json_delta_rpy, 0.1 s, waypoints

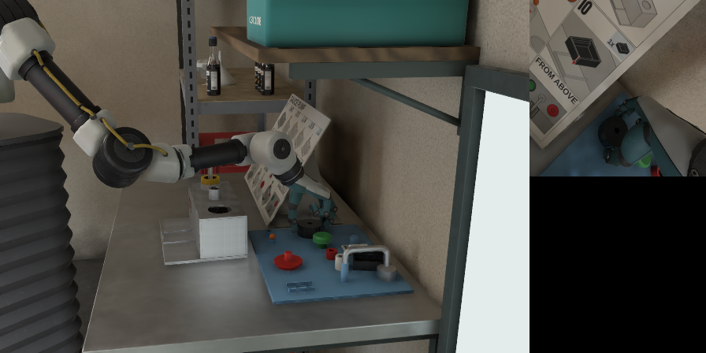R 498 -552 33, 0 0 -100, 91 -41 0, 62, tips 15 9 124, 24 87 126, 6 85 125, -10 41 66, -21 39 59. Base. Camera -487 -1278 517, 72 63 -29, 66 -75 0

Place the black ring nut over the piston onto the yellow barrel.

{"arm": {"position": {"x": 0.0, "y": -0.2, "z": 0.6}, "rotation": {"roll": 0.0, "pitch": -0.1, "yaw": -0.4}, "grip": 0.54, "thumb": {"thumb_x": 0.0, "thumb_y": 5.6, "thumb_z": 0.0}, "index": {"index_x": 0.0, "index_y": -5.2, "index_z": 0.0}, "middle": {"middle_x": 0.0, "middle_y": -6.9, "middle_z": 0.0}, "ring": {"ring_x": 0.0, "ring_y": 0.0, "ring_z": 0.1}, "little": {"little_x": 0.6, "little_y": 0.3, "little_z": -0.8}}, "base": {"forward": 0.1, "left": 0.3, "turn_left": 0.0}}
